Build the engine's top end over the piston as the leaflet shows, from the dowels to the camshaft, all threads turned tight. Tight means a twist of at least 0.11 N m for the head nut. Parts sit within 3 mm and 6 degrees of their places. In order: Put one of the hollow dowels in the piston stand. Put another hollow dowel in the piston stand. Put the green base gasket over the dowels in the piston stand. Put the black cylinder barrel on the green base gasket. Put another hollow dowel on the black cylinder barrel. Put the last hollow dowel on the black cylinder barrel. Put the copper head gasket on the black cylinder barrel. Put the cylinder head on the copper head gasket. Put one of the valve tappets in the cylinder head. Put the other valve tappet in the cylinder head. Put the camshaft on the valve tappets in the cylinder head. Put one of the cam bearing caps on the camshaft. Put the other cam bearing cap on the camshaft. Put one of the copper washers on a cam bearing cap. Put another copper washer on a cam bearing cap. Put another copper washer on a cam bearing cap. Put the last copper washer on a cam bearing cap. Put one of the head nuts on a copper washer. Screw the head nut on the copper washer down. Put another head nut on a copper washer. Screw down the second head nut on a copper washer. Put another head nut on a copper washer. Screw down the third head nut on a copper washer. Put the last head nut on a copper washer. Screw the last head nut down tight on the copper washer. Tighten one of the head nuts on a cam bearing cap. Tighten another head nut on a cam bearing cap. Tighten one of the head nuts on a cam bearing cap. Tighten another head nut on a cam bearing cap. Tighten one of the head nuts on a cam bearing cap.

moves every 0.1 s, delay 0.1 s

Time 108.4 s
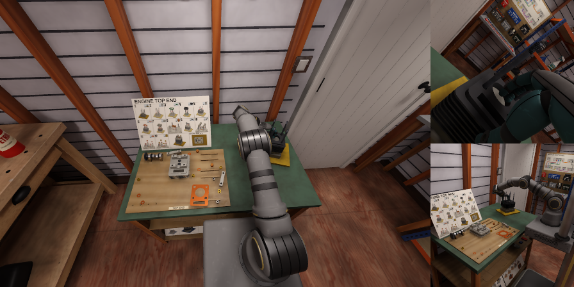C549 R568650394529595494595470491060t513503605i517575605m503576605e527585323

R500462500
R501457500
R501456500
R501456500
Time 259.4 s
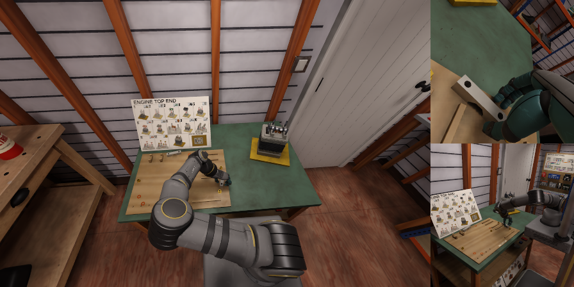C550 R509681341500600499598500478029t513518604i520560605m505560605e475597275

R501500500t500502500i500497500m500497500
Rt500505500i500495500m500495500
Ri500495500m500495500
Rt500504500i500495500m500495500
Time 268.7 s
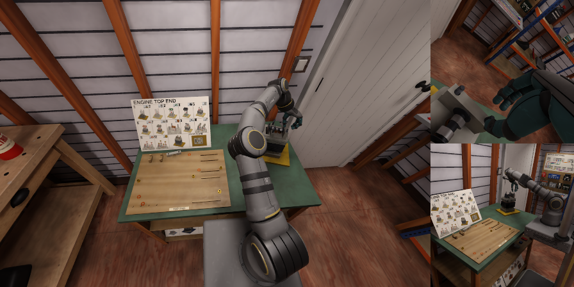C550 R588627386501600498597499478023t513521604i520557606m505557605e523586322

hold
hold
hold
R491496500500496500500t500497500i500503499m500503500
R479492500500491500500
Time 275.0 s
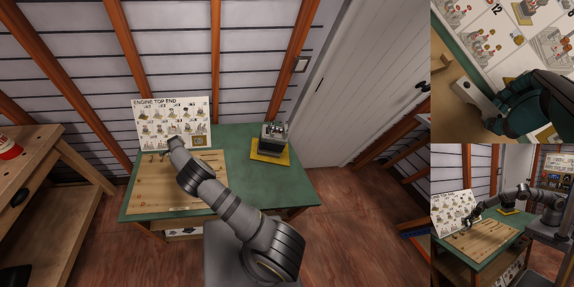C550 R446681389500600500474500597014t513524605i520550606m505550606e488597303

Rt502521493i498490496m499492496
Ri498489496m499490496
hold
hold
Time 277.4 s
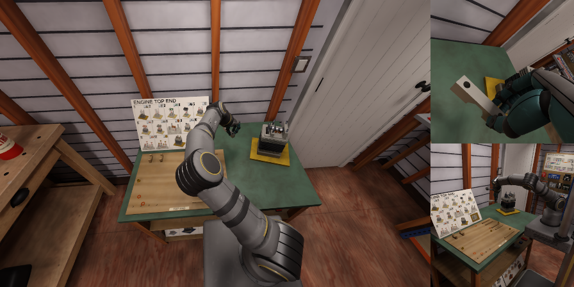C550 R525641389500600499587500550011t513527604i520550606m505550605e492580298

R572469500500534500500
R571469501499533500500
R569471501499532500500
R564473500499530499500
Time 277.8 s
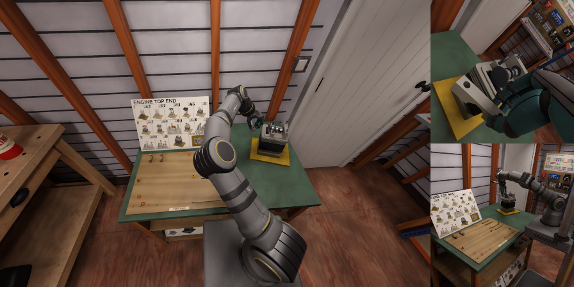C550 R550630389499600499599501511011t513527604i520550606m505550605e502581309

R555479500500525499500
R543485500500520500500
R528497500500513500500
R514506500
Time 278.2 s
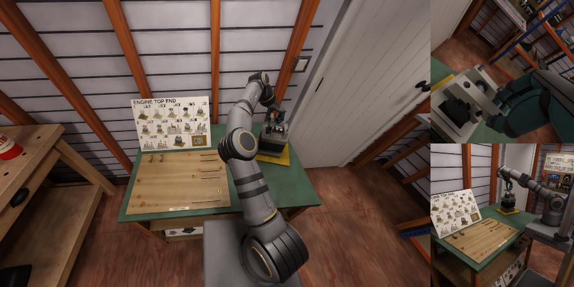C550 R570622389500600499598500479011t513527604i520550606m505550605e517585319

R505509500
hold
hold
hold
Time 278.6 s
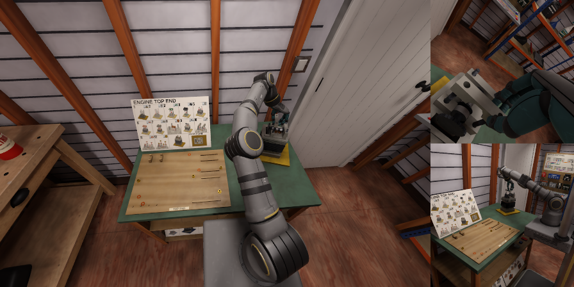C550 R573624389500600498596500473011t513527604i520550606m505550605e520586321

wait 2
R500502501501500499500
R500504501501500498500
R500506501e494506501
R501506500
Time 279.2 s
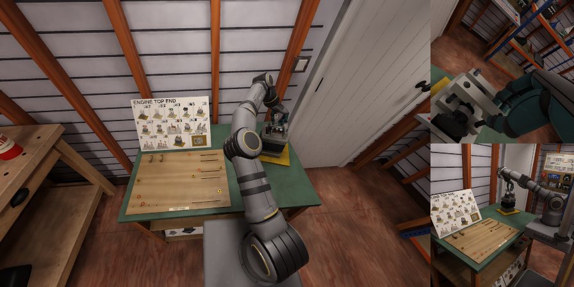C550 R573625390501600499596499473011t513527604i520550606m505550605e519587321

R501506500
R500505500
hold
hold
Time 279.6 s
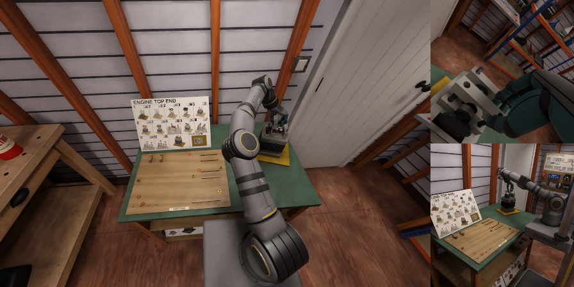C550 R573627390502600499596498473011t513527604i520550606m505550605e518588321

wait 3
R500500500
hold
hold
R500507500
R500513500
R500515500
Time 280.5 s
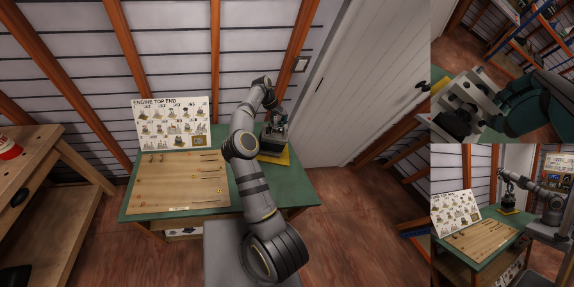C550 R573628390502600499596498473011t513527604i520550606m505550605e518589321

R500512500
R500509500
R500507500
R500507500
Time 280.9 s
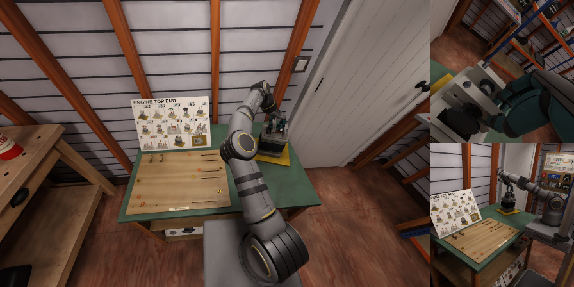C550 R573633390502600499596498473011t513527604i520550606m505550605e517590322

R500506500
hold
R500502500
hold
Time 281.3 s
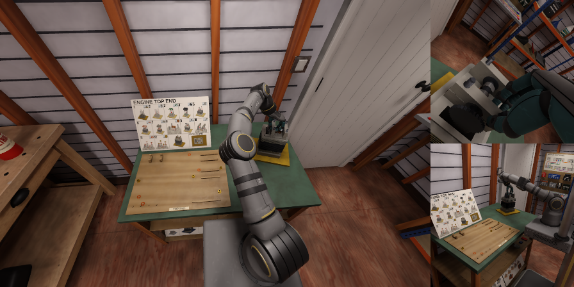C550 R573635390502600499596498473011t513527604i520550606m505550605e516591322

hold
hold
Rt501510497i499494498m500495497
Rt499500500i500499500m500499500
Rt500499500i500501500m500501500
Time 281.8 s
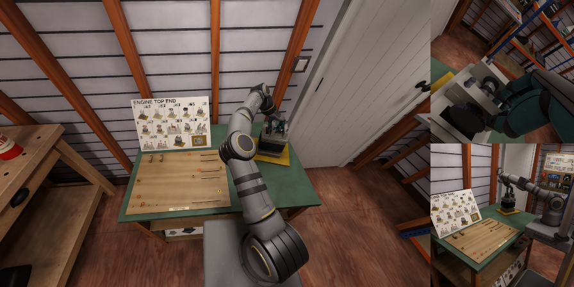C550 R573635390502600499596498473011t513527604i520550606m505550605e516591322

Rt500499500i500502500m500501500
Rt500498500i500502500m500502500
Rt500497500i500503500m500502500
Rt500495500i500506500m500506500
Ri499505499m500504499
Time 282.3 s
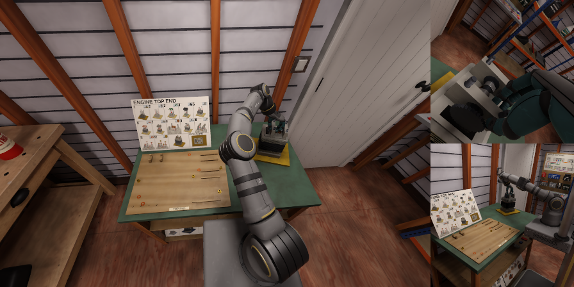C550 R573635390501600499596498473018t512524604i521554606m505554606e516591322

Rt501496500i499503499
Rt501496501
R500497500
R500493500
R500487500t502497500
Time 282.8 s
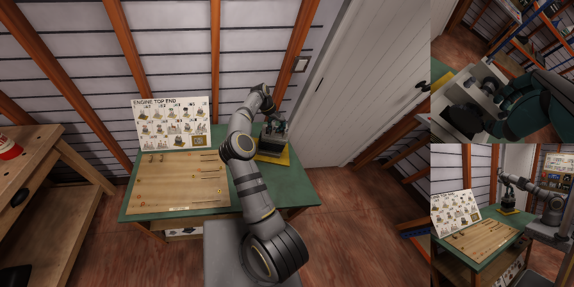C550 R573635390501600499596498473024t512521604i520558605m505557605e516591322

R501483500t501500500
R501480500t500503500
R501480500
R501484500
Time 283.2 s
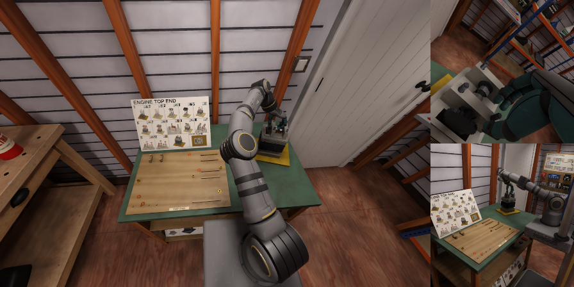C550 R573630390501600499596498473026t513519605i520558605m505557605e517589321

hold
hold
R500499500
hold
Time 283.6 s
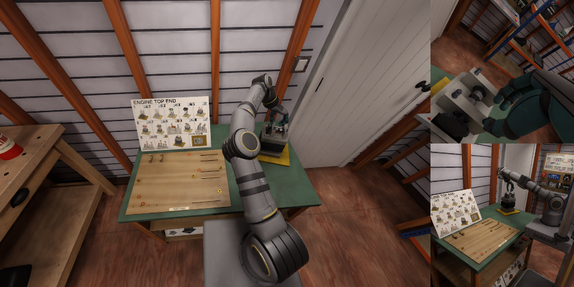C550 R573626390502600499596498473023t513521605i520558605m505557605e519588321

hold
Rt499499500i500501501
Rt499493501i499509502m499493497
Rt500481501i497520502m499482482
Rt500474499i496526499m500482469
Rt500475498i495522497m501489466
Ri495512496m501496476
